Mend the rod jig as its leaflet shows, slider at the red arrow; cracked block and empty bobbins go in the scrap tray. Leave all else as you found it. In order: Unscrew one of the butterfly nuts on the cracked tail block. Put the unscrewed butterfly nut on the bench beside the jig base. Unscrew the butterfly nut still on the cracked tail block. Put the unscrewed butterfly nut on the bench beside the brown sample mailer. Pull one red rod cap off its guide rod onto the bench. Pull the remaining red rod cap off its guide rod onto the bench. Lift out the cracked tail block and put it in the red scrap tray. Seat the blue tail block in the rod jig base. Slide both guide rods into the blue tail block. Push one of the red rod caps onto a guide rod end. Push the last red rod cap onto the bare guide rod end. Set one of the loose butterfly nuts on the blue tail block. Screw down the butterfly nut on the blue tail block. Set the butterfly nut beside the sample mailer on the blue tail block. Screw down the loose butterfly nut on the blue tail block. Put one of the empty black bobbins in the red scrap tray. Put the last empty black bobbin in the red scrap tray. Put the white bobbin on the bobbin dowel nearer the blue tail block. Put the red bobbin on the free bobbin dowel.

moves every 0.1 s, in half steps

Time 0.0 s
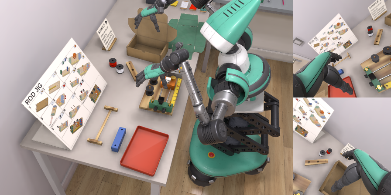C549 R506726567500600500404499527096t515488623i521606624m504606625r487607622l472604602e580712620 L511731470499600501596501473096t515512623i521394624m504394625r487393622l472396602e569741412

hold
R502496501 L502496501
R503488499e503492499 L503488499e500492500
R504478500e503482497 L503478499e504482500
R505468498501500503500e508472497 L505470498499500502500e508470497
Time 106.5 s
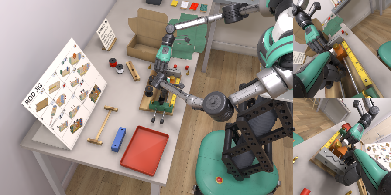C549 R528778544488599493479490403045t516517624i521577625m504576625r487577622l472579610e615709575 L527783503500600500477500403000t515461624i517449625m507456568r490459561l478460555e571711419

R499510497499502502500 L501510498
R501508498 L503514497
Rt499500500 L503518497
R498500499 L503520497t501496499i501504499
hold
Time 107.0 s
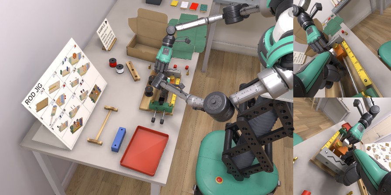C549 R528780543487599493478490403045t515517624i521576625m504577625r487577622l472579610e615709574 L527783503499600501477500403000t515461624i517449625m507456568r490459561l478460555e571711419

R497502501498500499500 Li501505498
hold
Li500504499
Li500502499r499500500
Lm500500501r499500501
Lr500500501l501500501
Lr500500501
Lm500500501r500500501
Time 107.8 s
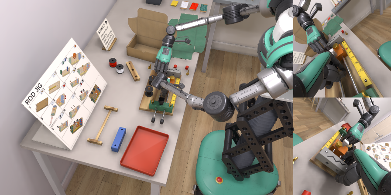C549 R528780543487599492478489403045t515517624i521576625m504577625r487577622l472579610e615709574 L527783503499600500477500403000t515461624i517451625m507456569r490459562l479460556e571711420

Rt500503500i500497500m500498500r500497500l500499500
Rt500508500i500492500m500492500r500491500l500493500
Rt500512500i500488500m500489500r500488500l500490500 Lt500496499i500501499
Rt500511500i500490500m500489500r500494500l500490500
Rt501509498i500496499m501499500r500497500l500495500 Lt500497499
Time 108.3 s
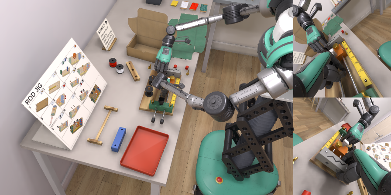C549 R528780543487599492478489403028t515524625i521567626m503567626r487567622l472569610e615709574 L527783503499600500477500403000t514461624i517451625m507456570r490459562l479460556e571711420

Rt503524492i499490496m501497498r501496499
Rt505539483i499482493m501493496r501494498
Rt505539482i499479493m500491496r501493498
Rt505541481i499476492m500487496l500498500 Li501501500m500500499r500500499l500500499
Rl500496500
R497498497t505540481i500476491
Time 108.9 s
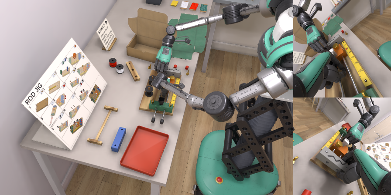C549 R528780544487599492478489403025t515527624i520567625m504568625r488567622l472567610e615709574 L527783503499600500477500403000t514461624i518450625m507456569r490459562l479460556e571711420

Rt505538482i500478492m501489496 Li500502499m500500499
R498494499t504536484i500480493m501490496 Lt500496499
R498490499t503534486i499481493m500491496r500494498 Li500503499r500499499
R498486499t503532487i499482494r500495498 Lt501495499
R496482498t503531488m500491497 Lt501496499i501502499
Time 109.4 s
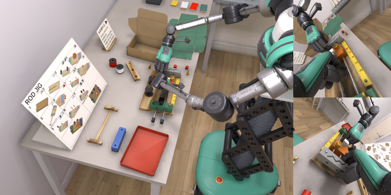C549 R528779543488599492478490403026t515527624i521567625m504567625r487566622l472564610e615709575 L527783503500600500477500403000t515461624i518450625m507456568r490459561l479460555e571711419

R496480498t503530489i500483495m501492497 Lt501495499i500503499
R496480498i500484495r501496499
R498480499t502529489
R498482499i499485495m500493497
R500480500t502528490 Lt501495499i501504499
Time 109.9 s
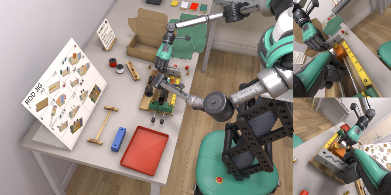C549 R528775543487599492478489403026t515526624i521567625m505567625r487565621l472564610e616708576 L527783503499600500477500403000t515461624i517450625m507456568r490458561l479460555e571711420

R497484501t503530489i499484495m500492497
R496482500 Li500504499
R497480501
R498478499
R497478501
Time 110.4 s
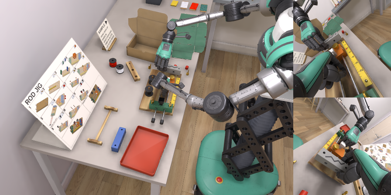C549 R528772543487599492478489403026t515526624i521567626m504567625r487566622l472564610e617707578 L527783503499600500477500403000t515462624i517451625m507456568r490458561l479460555e571711419

R497478501
R497494501 L498502499
hold
R501500503
hold
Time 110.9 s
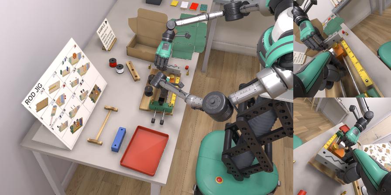C549 R528771543487599492478489403026t515527624i521567626m504568625r487566622l472564610e617707578 L527782503500600500477500403000t515461624i517451625m507456568r490458561l479460555e571711419

hold
hold
R500492500
hold
hold
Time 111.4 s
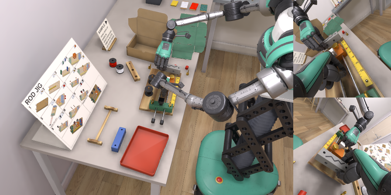C549 R528771543487599492478489403026t515527624i521567626m504568625r487566622l472564610e617707578 L527782503500600500477500403000t515461624i517451625m507456568r490458561l479460555e571711419

R502494501
R502502501t502525491i500485495m500492497
Rt500511497i500494498m500497499r500499500
R500498500t500499500i500501500m500501500r500501500
Rt500499500l500501500
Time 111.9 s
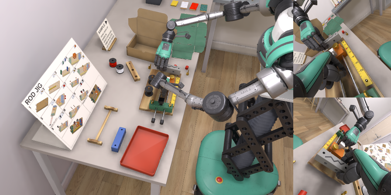C549 R528772543487599492478489403029t515524624i521568626m504569625r487566622l472564610e617707578 L527783503500600500477500403000t515461624i517450625m507456568r490458561l479460555e571711419

Rt500499500i500502500m500502500r500502500l500503500
Rt500499500i500503500m500503500r500503500l500504500
Rt500496500i500505500m500505500r500506500l500506500 L500498500
Rt500491500i500507500m500508500r500509500l500512500
Rt500493500m500505500l500511500
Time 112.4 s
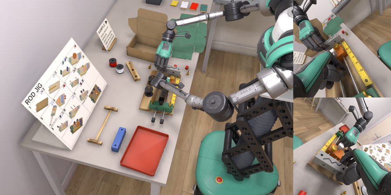C549 R528771543487599492478489403043t515518625i521575626m504576625r487575622l472575610e617707578 L527783503500600500477500403000t515461624i517450625m507456568r490458561l479460555e571711419

Rt500497500m500502500
hold
R514504497 L503504499
R534506493 L503512499
R541506492 L503514497
